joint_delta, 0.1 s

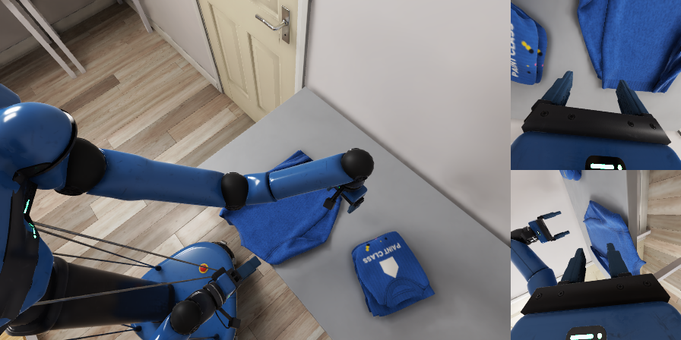R joints -43 -22 129 -9 -41 -77, 396 52 111, 73 55 -41, -37 -19 -91, 41. L joints 1 46 64 0 -111 32, 680 230 128, 1 0 -100, -54 84 0, 81. Torso joints 632. Base. Camera 479 -71 985, -6 44 -90, 99 -6 -9

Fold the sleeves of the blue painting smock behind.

R468494428428591576500 L511502456494539492489 B500500500
